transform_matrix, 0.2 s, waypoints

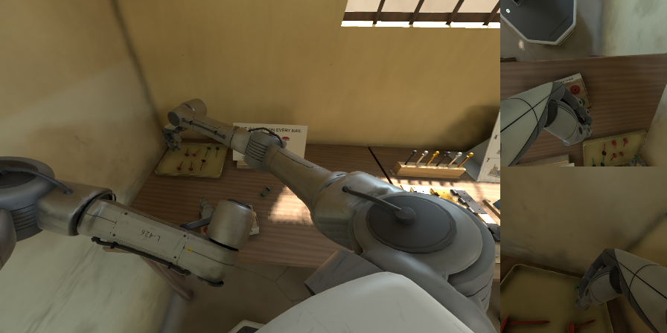R 871 -150 867, 2 13 -99, 86 51 9, 0, tips 19 44 122, 20 56 124, 7 48 69, -11 46 62. L 474 -125 916, 97 -8 -22, 22 -2 98, 2, tips 16 -37 134, 26 -55 135, 7 -56 135, -12 -47 60. Base. Head -34 43. Camera 125 -48 1387, 60 -41 -69, -57 -82 0
right matrix: -0.516 0.856 0.022 0.871 0.850 0.509 0.135 -0.150 0.104 0.088 -0.991 0.867; gripper: 0.000; thumb: 0.019 0.044 0.122; index: 0.020 0.056 0.124; middle: 0.007 0.048 0.069; ring: -0.011 0.046 0.062
left matrix: 0.082 0.219 0.972 0.474 0.997 -0.016 -0.080 -0.125 -0.002 0.976 -0.220 0.916; gripper: 0.002; thumb: 0.016 -0.037 0.134; index: 0.026 -0.055 0.135; middle: 0.007 -0.056 0.135; ring: -0.012 -0.047 0.060
base: 0.000 0.000 0.000
head: -0.601 0.750

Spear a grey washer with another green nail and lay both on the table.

right matrix: -0.516 0.856 0.022 0.871 0.850 0.509 0.135 -0.150 0.104 0.088 -0.991 0.868; thumb: 0.018 0.049 0.120; index: 0.020 0.053 0.123; ring: -0.011 0.045 0.063
left matrix: 0.082 0.218 0.972 0.474 0.997 -0.016 -0.080 -0.125 -0.002 0.976 -0.219 0.916; gripper: 0.000; thumb: 0.009 -0.059 0.126; index: 0.023 -0.046 0.132; middle: 0.006 -0.050 0.131
